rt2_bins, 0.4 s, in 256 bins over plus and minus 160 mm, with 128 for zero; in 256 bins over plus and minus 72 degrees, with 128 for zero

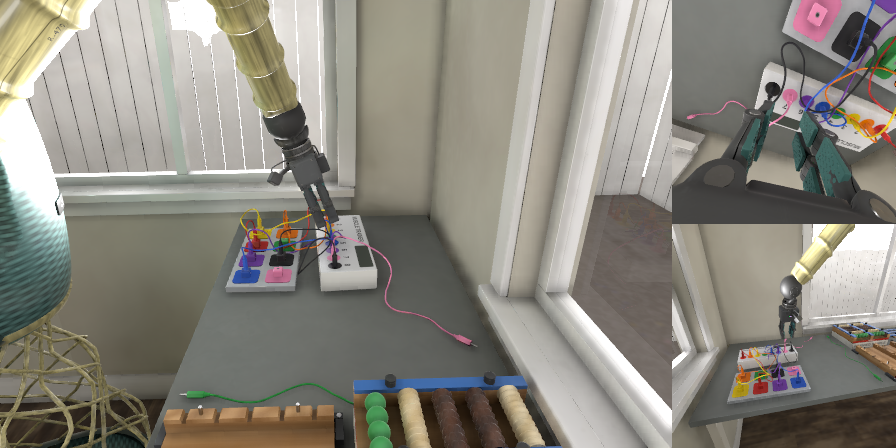R 718 -70 174, 32 -8 -94, 24 97 -1, 36. Camera 391 -962 574, 34 85 -41, 93 -38 -2

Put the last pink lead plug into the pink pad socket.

0 142 91 154 133 148 161 174
